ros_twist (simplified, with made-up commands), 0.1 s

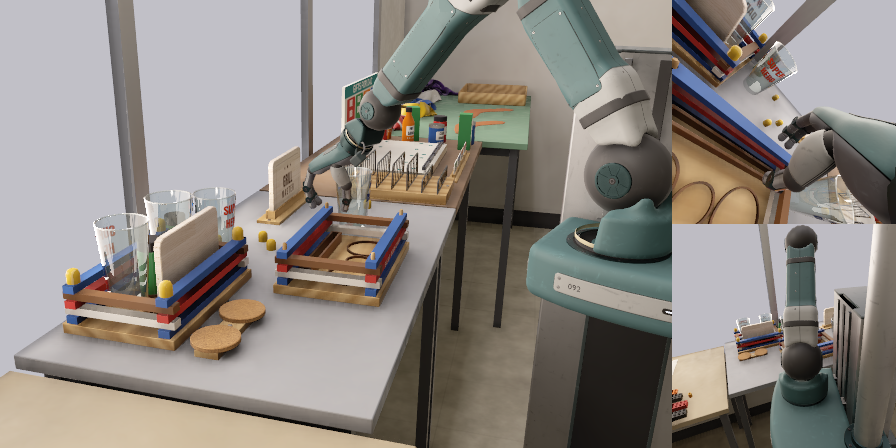R -11 -564 925, -22 -5 -98, 15 -99 2, 50, tips 15 16 124, 24 83 126, 6 79 126. Base. Camera 1012 196 1312, -77 -56 -32, -59 81 1

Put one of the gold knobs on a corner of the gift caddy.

twist: {linear: {x: 0.036, y: -0.235, z: 0.002}, angular: {x: 0.10, y: -0.38, z: -0.38}}
gripper: {position: 0.035}
thumb: {thumb_x: 0.000, thumb_y: 0.000, thumb_z: 0.000}
index: {index_x: 0.000, index_y: -0.030, index_z: 0.001}
middle: {middle_x: 0.000, middle_y: 0.000, middle_z: 0.000}
cmd_vel: {linear: {x: 0.000, y: 0.000}, angular: {z: 0.00}}
